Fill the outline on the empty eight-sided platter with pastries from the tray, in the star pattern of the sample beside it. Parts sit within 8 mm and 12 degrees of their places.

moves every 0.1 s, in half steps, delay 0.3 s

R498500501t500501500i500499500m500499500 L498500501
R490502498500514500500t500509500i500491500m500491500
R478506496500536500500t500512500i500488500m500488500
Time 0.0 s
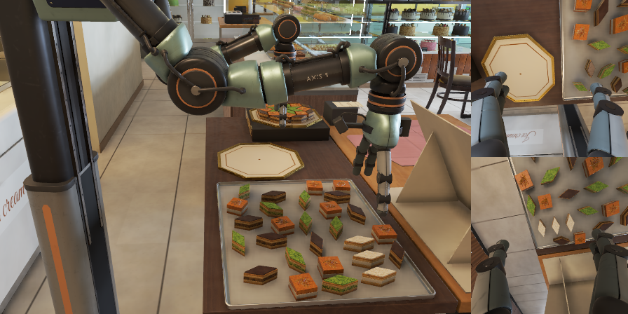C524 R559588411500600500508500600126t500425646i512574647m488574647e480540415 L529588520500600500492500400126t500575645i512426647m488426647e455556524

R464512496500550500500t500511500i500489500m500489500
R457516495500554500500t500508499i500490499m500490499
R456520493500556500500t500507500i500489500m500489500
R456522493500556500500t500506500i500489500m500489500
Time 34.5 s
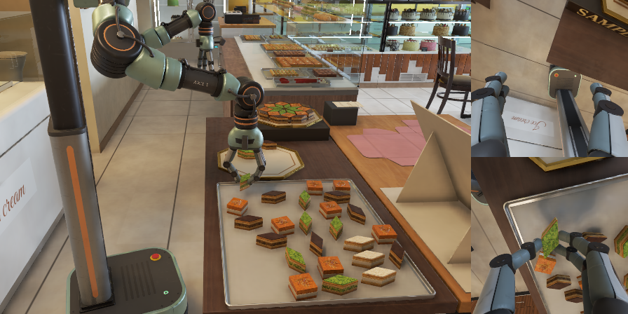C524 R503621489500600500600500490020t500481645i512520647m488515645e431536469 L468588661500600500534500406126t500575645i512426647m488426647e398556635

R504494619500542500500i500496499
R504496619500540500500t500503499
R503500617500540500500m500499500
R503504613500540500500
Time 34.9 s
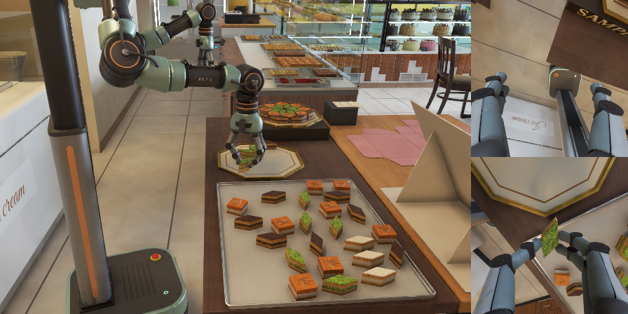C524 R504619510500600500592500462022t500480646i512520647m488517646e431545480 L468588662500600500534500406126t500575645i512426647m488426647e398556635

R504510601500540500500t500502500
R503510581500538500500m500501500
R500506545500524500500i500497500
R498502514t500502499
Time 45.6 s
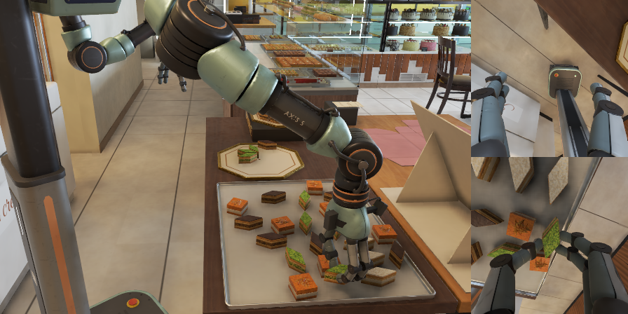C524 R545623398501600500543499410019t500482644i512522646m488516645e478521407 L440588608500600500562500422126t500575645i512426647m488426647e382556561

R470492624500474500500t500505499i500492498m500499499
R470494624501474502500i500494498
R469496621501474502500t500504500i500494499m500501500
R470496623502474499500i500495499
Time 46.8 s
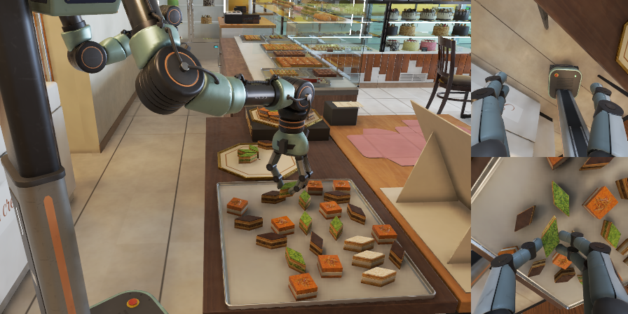C524 R528618472500600500584500446021t500481646i512521647m488517646e465544426 L440588608500600500562500422126t500575645i512426647m488426647e382556561

R470502623500474500500t500505499i500495498m500498499
R470504623500474500500t500506498i500494498m500496499
R468504623502474499500m500497499
R470504618502474499500t500504499
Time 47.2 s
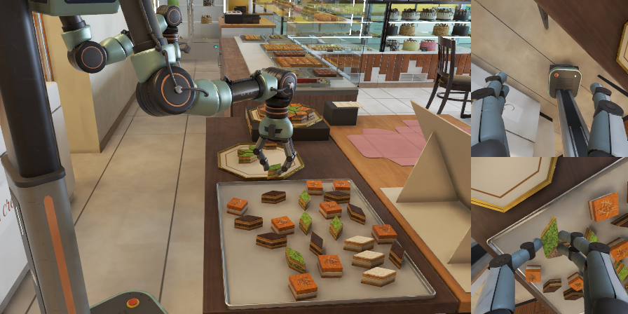C524 R522618498500600500593500464023t500480645i512521647m488519646e459555451 L440588609500600500562500422126t500575645i512426647m488426647e382556561

R473506607500474500500i500495499
R478506589500476500500t500502500i500496499
R486504547502486499500m500501501
R493502517502494499500
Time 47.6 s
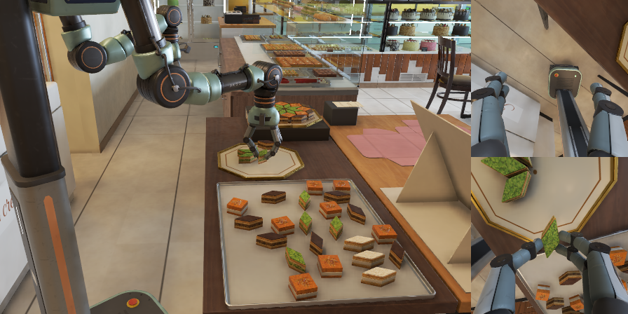C524 R516619525500600500599500483019t500482645i512521646m488516645e454555475 L440588609500600500562500422126t500575645i512426647m488426647e382556561

R498500496t500501500i500497499m500502501
hold
Ri500498499
Rt500501499m500501500
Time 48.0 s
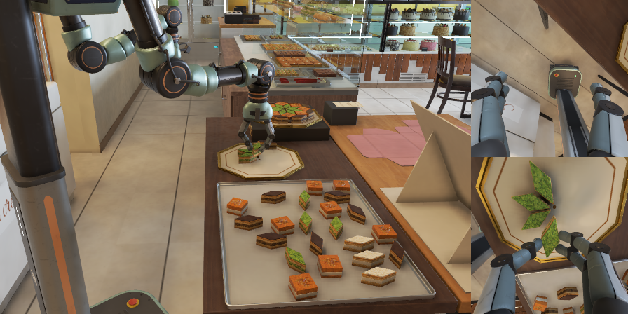C524 R513620537500600500600500495021t500481645i512521647m488517646e454553486 L440588609500600500562500422126t500575645i512426647m488426647e382556561

R499500498
Ri500499500m500501500
Rt500502500i500497500
Rt500504499i500496499m500498499
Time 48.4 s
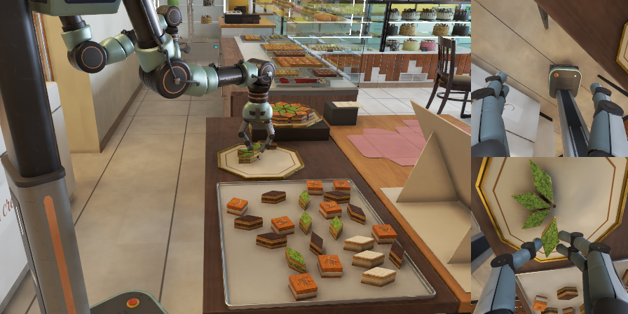C524 R514620537500600500600500495022t500481646i512521646m488518646e454553486 L440588609500600500562500422126t500575645i512426647m488426647e382556561

R499500498t500505498i500494498
Rt500504499i500495499
R499512498500504500500t500503499i500496499
R496534497500512500500
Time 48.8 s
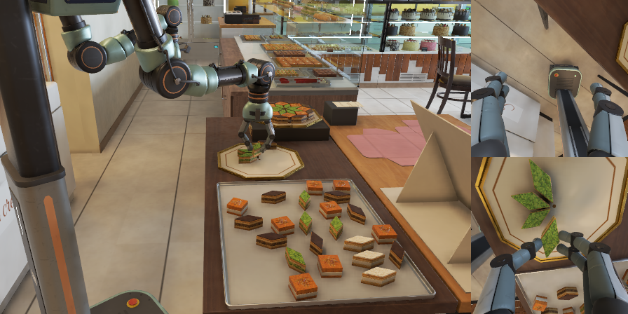C524 R514620537500600500600500495022t500481646i512522647m488519646e454553485 L440588609500600500562500422126t500575645i512426647m488426647e382556561

R496544497500512500500t500502500m500500501
R496538502i500496499
R498526505501502497500m500501501
R498516505t500501499i500497499
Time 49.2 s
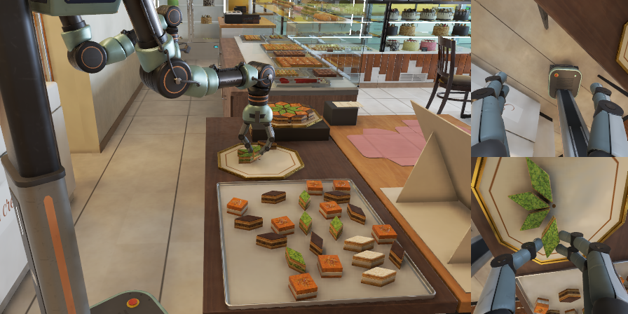C524 R513624537500600500600500491020t500482645i512521647m488517645e454553485 L440588609500600500562500422126t500575645i512426647m488426647e382556561

R497508504m500501500
R498502501i500498500
Rt500501500m500501500
Rt500502500
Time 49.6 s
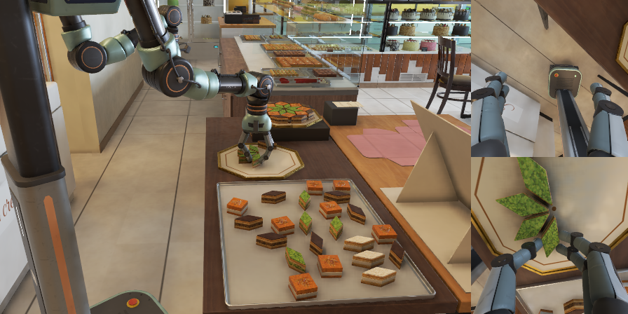C524 R513630538500600500599500488021t500481646i512521647m488517646e455552486 L440588609500600500562500422126t500575645i512426647m488426647e382556561

Ri500496499
Rt500501500i500498500
R499502498501500502500t500500499i500501500
R499496498t500498500i500502500m500501500
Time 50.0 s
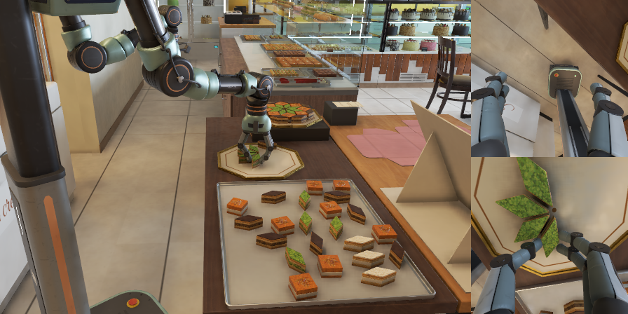C524 R513630538501600500599499488022t500481646i512521647m488518646e455552487 L440588609500600500562500422126t500575645i512426647m488426647e382556561

R499486498t500497500i500503500m500503500
R498470496t500496500i500504500m500505500
R497458495t500492500i500508500m500509500
R501460475500494500500t500487500i500511500m500513500
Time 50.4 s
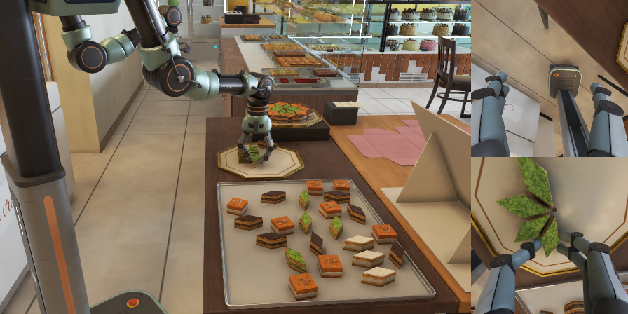C524 R513630538500600500599500488023t500480645i512522647m488519646e456552486 L440588609500600500562500422126t500575645i512426647m488426647e382556561

R506472441500484500500i500508500
R512486407498476501500
R515490387500472500500
R516492380500472500500
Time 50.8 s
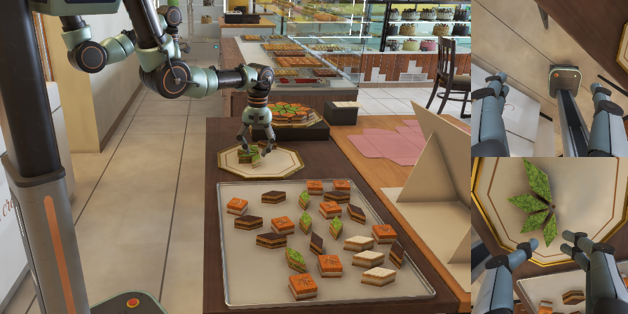C524 R513623536500600500599500489039t500472646i512529647m488527647e454553484 L440588609500600500562500422126t500575645i512426647m488426647e382556561

R513494379500472500500
R514494381500472500500
R516494380500474500500
R516496380500474500500
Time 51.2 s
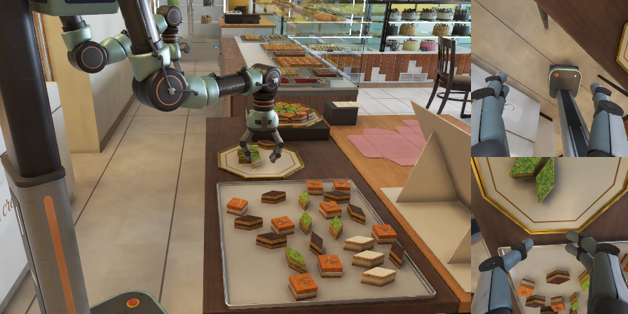C524 R516620513500600500600500509051t500465646i512534647m488533647e454557465 L440588609500600500562500422126t500575645i512426647m488426647e382556561

R514498377498472501500
R513498379500472500500
R515498378500474500500
R516498380500474500500
